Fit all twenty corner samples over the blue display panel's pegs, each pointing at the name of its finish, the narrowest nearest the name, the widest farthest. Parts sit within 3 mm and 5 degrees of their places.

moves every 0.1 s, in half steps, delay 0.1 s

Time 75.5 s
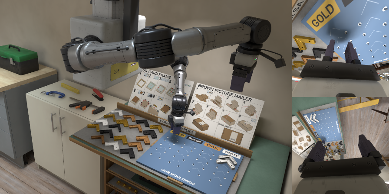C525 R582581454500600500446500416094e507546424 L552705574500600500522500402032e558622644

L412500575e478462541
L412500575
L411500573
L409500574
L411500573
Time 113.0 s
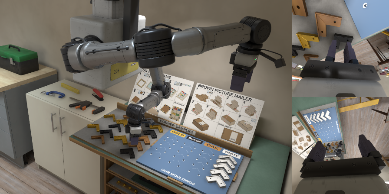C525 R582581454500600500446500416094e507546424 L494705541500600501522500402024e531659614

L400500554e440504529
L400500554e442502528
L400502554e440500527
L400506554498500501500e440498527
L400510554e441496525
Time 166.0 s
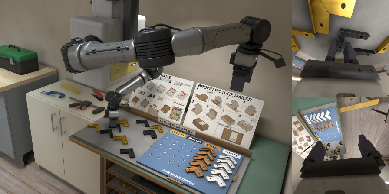C525 R582581453500600500446500416094e507546424 L463719601501600500522500402024e520640649

L500508500
hold
hold
L500500500501500502476
hold
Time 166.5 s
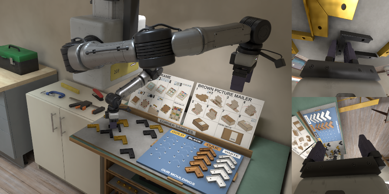C525 R582581454500600500446500416094e507546424 L463721601500600500522500402024e520641648

hold
hold
hold
hold
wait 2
L500482500e507496502
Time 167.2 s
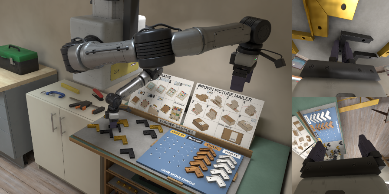C525 R582581454500600500446500416094e507546424 L463721601500600500522500402013e520641648

L502466499e509490508
L506452500e511484513
L516450497e515482514
L538450487e529478511
L566458475e543476508
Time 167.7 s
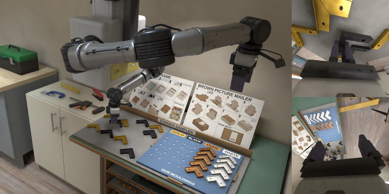C525 R582581454500600500446500416094e507546424 L465711600499600500521500402013e522638650

L586470468e556474502
L598482464e560476496
L603492462e561476494
L603498462e560476490
L602500465e557474489
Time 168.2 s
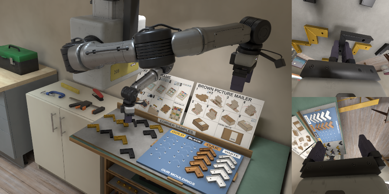C525 R582581453500600500446500416094e507546424 L488706592500600500521500402013e536632651

L603502462e553476488
L603502462e550476487
L603500462499500498500e548476486
L603500462e545476484
L604500464e543478483
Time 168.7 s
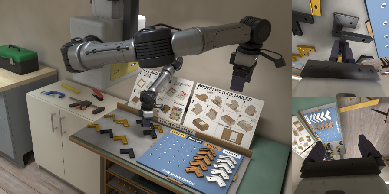C525 R582581454500600500446500416094e507546424 L515706582500600500521500402013e550625648

L601500463
L603500462
L603500462
L604500464
L601504463
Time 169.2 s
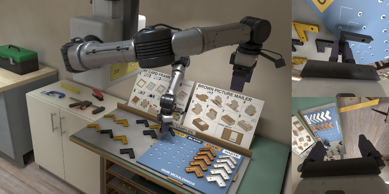C525 R582581453500600500446500416094e507546424 L542706573500600500522500402013e560621643

L601508463
L596514465e529500469
L586518468
L566520475
L543522483
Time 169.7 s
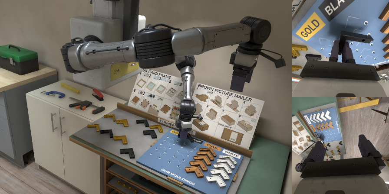C525 R582581454500600500446500416094e507546424 L566709565500600500522500402013e567621636

L523518494
L509512497
L502506499
hold
hold
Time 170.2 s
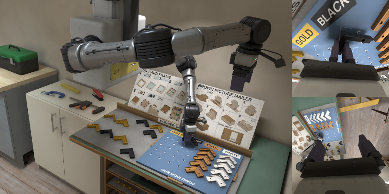C525 R582581454500600500446500416094e507546424 L571712563500600500521500402013e568623632

hold
L500506500501498502500
L500512500
L500516500
L500516500
L500516500
L500514500
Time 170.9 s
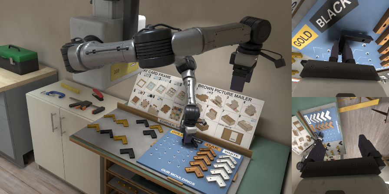C525 R582581454500600500446500416094e507546424 L571715563499600500522501403013e568624631

L500514500
L500512500
L500508500
hold
hold
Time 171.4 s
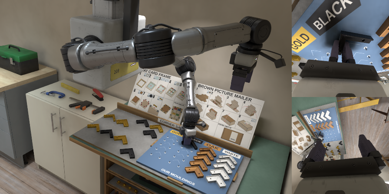C525 R582581453500600500446500416094e507546424 L571718563500600500522500403013e567626630

hold
L500500500500500500510
L500500500500500500504
hold
hold
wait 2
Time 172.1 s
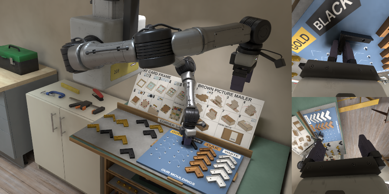C525 R582581454500600500446500416094e507546424 L571718563500600500522500403017e567626630

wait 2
L500484500
L498466501
L494454502
L484452503
L456458507e500478519
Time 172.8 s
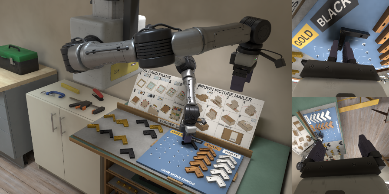C525 R582581454500600500446500416094e507546424 L570713563500600500522500403017e568623633

L429466514500500500511
L405482518
L393494520
L386500520
L386500520
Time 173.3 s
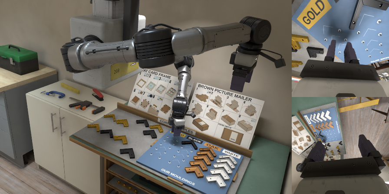C525 R582581454500600500446500416094e507546424 L552705567500600500522500403028e564621638

L387500522e469528509
L387500522
L389500521
L384500521
L386500520
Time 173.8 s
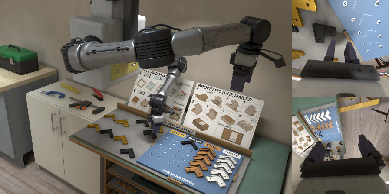C525 R582581454500600500446500416094e507546424 L522705572500600500522500403028e555629641

L386500520e447540499
L389502521e444540498
L389500521e438540498
L387500522e432538500
L385500523e428536499
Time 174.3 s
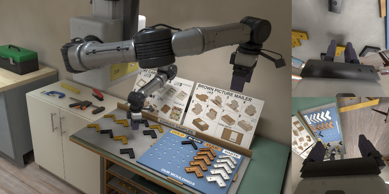C525 R582581453500600500446500416094e507546424 L493705577500600500522500403028e540640641

L387506522e425534496
L389512521500502500500e422532495
L396518519e425526492
L407524517e434522491
L427526515e448516490
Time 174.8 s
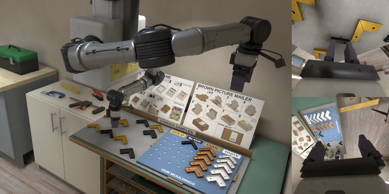C525 R582581454500600500446500416094e507546424 L464708582500600500522500402028e521648640

L451526511e465512491
L474520505
L490514501
L498508501
hold
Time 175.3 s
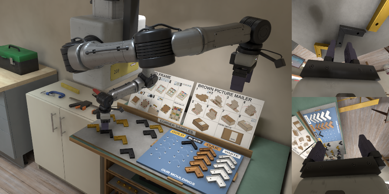C525 R582581453500600500446500416094e507546424 L452713584500600500522500402028e512651638

hold
hold
L502510499
L500522500
L500530500
L500530500
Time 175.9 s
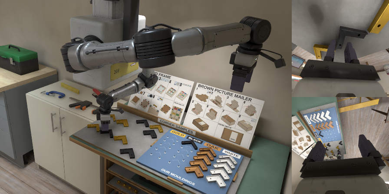C525 R582581454500600500446500416094e507546424 L452716584500600500522500402028e512651637

L500524500
L500518500
hold
hold
L500500500
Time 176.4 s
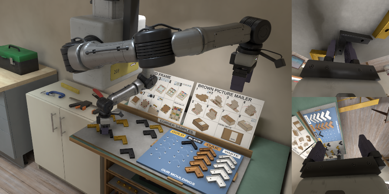C525 R582581453500600500446500416094e507546424 L452721584500600500522500402028e511652636

L500500500500500500472
hold
hold
hold
hold
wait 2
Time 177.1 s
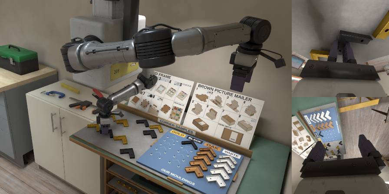C525 R582581454500600500446500416094e507546424 L452721584500600500522500402017e511652636

hold
L500484500e504500501
L502466499e506496506
L508452497e508492510
L516448497e513488513
L541450490e527486512
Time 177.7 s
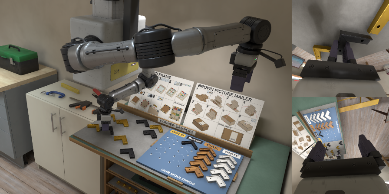C525 R582581454500600500446500416094e507546424 L453714584500600500522500402017e513651637

L567456481e546486510
L591470475e561484506
L602482471e570480501
L608494469e573478498
L610498469e573476496
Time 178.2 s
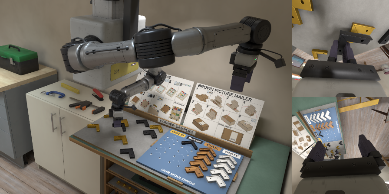C525 R582581454500600500446500416094e507546424 L474705579500600500522500402017e525647640

L608500471e570474495
L608500471e568472494
L608500469e563470493
L608500469e561470492
L608500471e558468491
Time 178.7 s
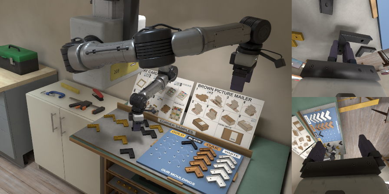C525 R582581453500600500446500416094e507546424 L502705571500600500522500402017e543640638

L608502471e554468490
L608500469e549468489
L608500469e547470488
L607500472e542472488
L608500471e540474486
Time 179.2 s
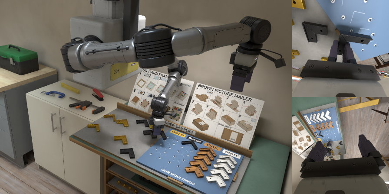C525 R582581453500600500446500416094e507546424 L530706564500600500522500402017e557632636

L608504471e536478481
L606508470e533484478
L600514472e526490476
L589518476e521496476
L567522481
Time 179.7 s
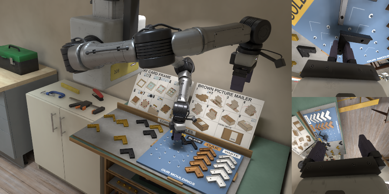C525 R582581454500600500446500416094e507546424 L557708557500600500522500402017e566627631

L548522486
L525518493
L509512497
L502506499
hold
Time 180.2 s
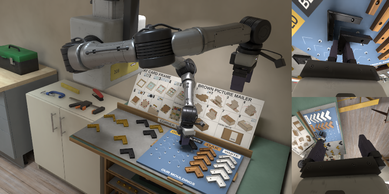C525 R582581454500600500446500416094e507546424 L566712554500600500522500402017e568628627

hold
hold
L498506501
L498512501
L498516501
L500516500
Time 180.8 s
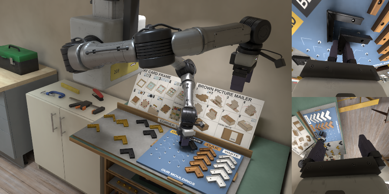C525 R582581454500600500446500416094e507546424 L566714554500600500522500402017e567629627

L500516500
L500516500
L498514501
L498512501
L500508500
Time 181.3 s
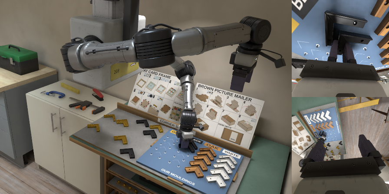C525 R582581454500600500446500416094e507546424 L565718554500600500522500402017e566631625

hold
hold
L500502500500498500510
L500502500500498500504
hold
hold
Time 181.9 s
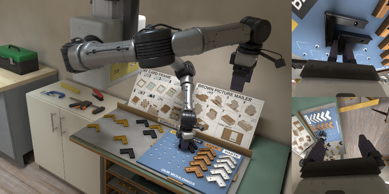C525 R582581454500600500446500416094e507546424 L566718554500600500522500403017e566631625

hold
hold
hold
hold
L500484500
L500468500
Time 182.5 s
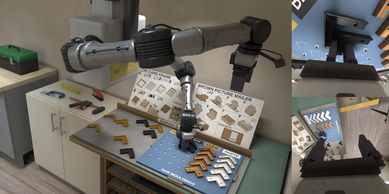C525 R582581453500600500446500416094e507546424 L565718554500600500522500403021e566631625

L498458505
L489456512
L472462529
L455470547500500500511e493470542
L440484565e486468551
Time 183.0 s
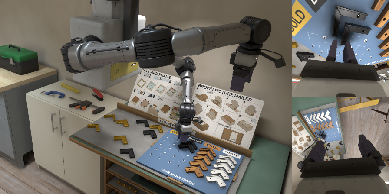C525 R582581453500600500446500416094e507546424 L562708558500600500522500403021e567627630

L432492574e478468554
L427500578
L427500578
L429500577
L429500577
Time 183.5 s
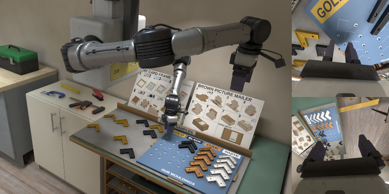C525 R582581454500600500446500416094e507546424 L544707577500600500522500403032e561619644

L427502578
L427500578
L429500577
L429502577
L429504577e483478523
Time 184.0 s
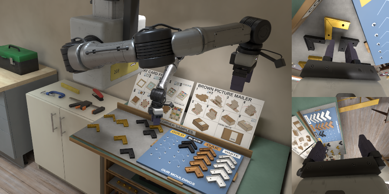C525 R582581454500600500446500416094e507546424 L525707597500600500522500403032e553611655

L429508575
L434514572
L438520566
L454524550
L469524532
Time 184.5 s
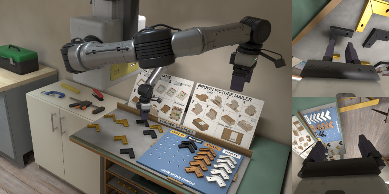C525 R582581454500600500446500416094e507546424 L508710615500600500522500403032e548608660

L484520516
L492512509
L499506503
hold
hold
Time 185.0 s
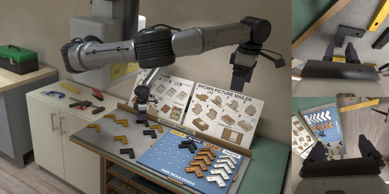C525 R582581454500600500446500416094e507546424 L505714619500600500522500403032e545610660

hold
L501510502500502500500
L501520502
L500530500
L499530498
L500526500
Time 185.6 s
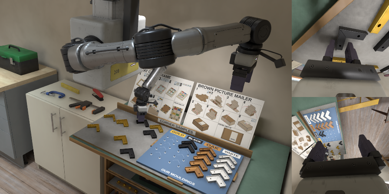C525 R582581454500600500446500416094e507546424 L505717619500600500522500402032e544612659

L500518500
hold
hold
L503500501
L503500501500500500468
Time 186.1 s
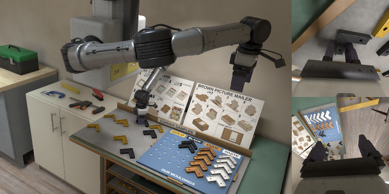C525 R582581454500600500446500416094e507546424 L505721619500600500522500402032e543615659

hold
L500500500
hold
hold
hold
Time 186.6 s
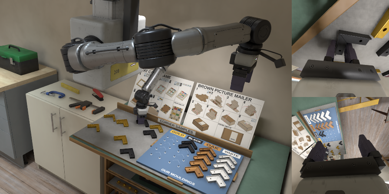C525 R582581454500600500446500416094e507546424 L505721619500600500522500402024e544615659

hold
hold
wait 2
L500484500
L500468500
L503454497
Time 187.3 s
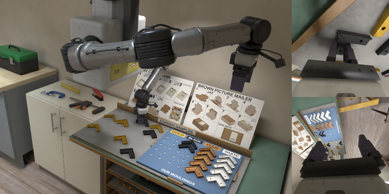C525 R582581453500600500446500416094e507546424 L505719619500600500522500402021e544614659

L508452487
L524454466
L540460444
L554472424e528502482
L561484413
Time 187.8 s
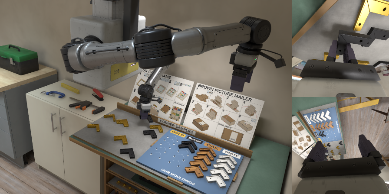C525 R582581454500600500446500416094e507546424 L511708611500600500522500402021e547608660

L566492410
L562498411
L564500410
L564500410
L566500410e529540450
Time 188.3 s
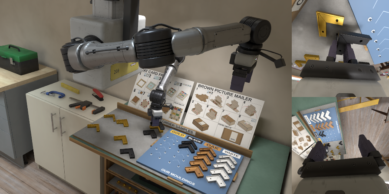C525 R582581454500600500446500416094e507546424 L528707588500600500522500402021e554615652

L564500410e532540445
L566500410e531538443
L562500411e528538440
L564502410
L564506410
